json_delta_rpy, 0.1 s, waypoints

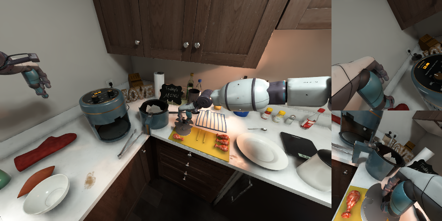R 745 -131 1018, 0 1 -100, 73 69 1, 17, tips 21 35 153, 33 70 155, 9 74 154. L 599 550 1330, 21 13 -97, -82 -51 -25, 49, tips 22 -23 153, 30 -93 154, 6 -93 154. Base. Head 0 36. Camera 139 0 1547, 81 0 -59, 0 -100 0

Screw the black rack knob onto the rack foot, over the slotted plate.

{"right": {"position": {"x": 1.0, "y": -0.8, "z": 0.8}, "rotation": {"roll": -0.1, "pitch": 0.0, "yaw": 0.0}, "grip": 0.01, "thumb": {"thumb_x": 2.0, "thumb_y": 20.0, "thumb_z": -6.0}, "index": {"index_x": -1.9, "index_y": -9.3, "index_z": -3.5}, "middle": {"middle_x": -0.9, "middle_y": -9.3, "middle_z": -4.4}}, "left": {"position": {"x": 0.4, "y": 0.0, "z": -0.1}, "rotation": {"roll": 0.0, "pitch": -0.1, "yaw": 0.1}, "grip": 0.41, "thumb": {"thumb_x": 0.2, "thumb_y": 0.1, "thumb_z": 0.0}, "index": {"index_x": 0.0, "index_y": -0.1, "index_z": 0.0}, "middle": {"middle_x": 0.0, "middle_y": -0.1, "middle_z": 0.5}}, "base": {"forward": 0.0, "left": 0.6, "turn_left": 0.0}, "head": {"pan": -0.8, "tilt": 0.1}}
